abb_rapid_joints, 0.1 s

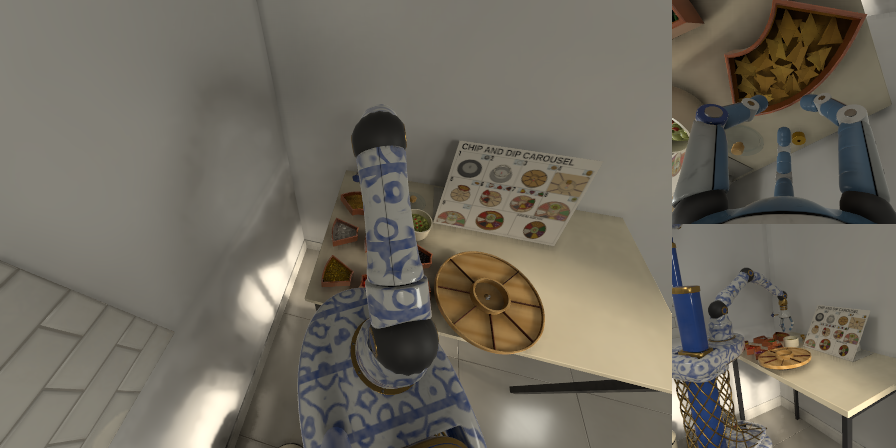R joints 6 52 -20 79 20 50 -21, 593 -181 78, 3 -3 -100, 99 -17 3, 44, tips 0 -30 146, 26 15 147, -26 15 147. Torso joints 582. Base. Camera 9 132 775, 55 -16 -82, -27 -96 0
MoveAbsJ [5.9,52.2,-20.2,79.2,19.5,50.1,-21.2], vmax, fine, tool0;
g_MoveTo 43.7;
Set_thumb [0.0,-29.6,146.4];
Set_index [26.0,14.7,146.7];
Set_middle [-26.0,15.1,146.7];
Set_torso [581.5];
Set_base [0.0,0.0,0.0];

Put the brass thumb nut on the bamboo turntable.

MoveAbsJ [11.0,60.4,-22.0,64.5,22.3,55.8,-12.9], vmax, fine, tool0;
g_MoveTo 44.0;
Set_thumb [0.0,-29.8,146.4];
Set_index [25.5,14.6,146.8];
Set_middle [-26.3,15.3,146.8];
Set_base [0.1,0.1,0.0];
